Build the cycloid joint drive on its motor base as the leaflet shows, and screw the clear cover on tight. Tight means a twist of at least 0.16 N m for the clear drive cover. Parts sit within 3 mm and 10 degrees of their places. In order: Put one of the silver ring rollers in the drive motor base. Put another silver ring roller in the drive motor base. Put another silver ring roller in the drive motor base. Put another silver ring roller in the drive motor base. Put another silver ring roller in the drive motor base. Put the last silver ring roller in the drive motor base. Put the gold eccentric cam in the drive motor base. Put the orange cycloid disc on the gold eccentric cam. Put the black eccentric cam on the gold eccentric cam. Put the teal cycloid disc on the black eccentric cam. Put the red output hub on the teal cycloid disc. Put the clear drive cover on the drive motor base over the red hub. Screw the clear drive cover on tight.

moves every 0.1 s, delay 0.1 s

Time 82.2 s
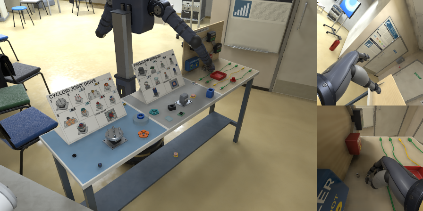C534 R607735750471581551587500549002t515534624i516559625m506544573r490540565l479539559e564643668 L482623839597507475475506403096t515512623i521394624m504394625r487393622l472396602e374665787

Rm500500497r500500498l500500498
Rr500501498
Rl500501499
R500499500m500500499
R500494500
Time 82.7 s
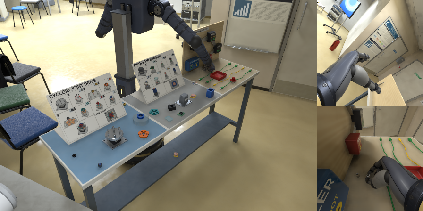C534 R607735750471581551587500549001t515535624i516559625m507544570r490541562l479540556e564643668 L482623839597507475475506403096t515512623i521394624m504394625r487393622l472396602e374665787

R500489500
R500482500
R500476500
R500466500
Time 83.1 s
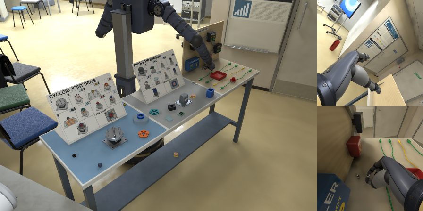C534 R607731750471581551587500549001t515535624i516559625m507544570r490541562l479540556e566639666 L482623839597507475475506403096t515512623i521394624m504394625r487393622l472396602e374665787

R500458499
R500455500
R499457500
R499463500
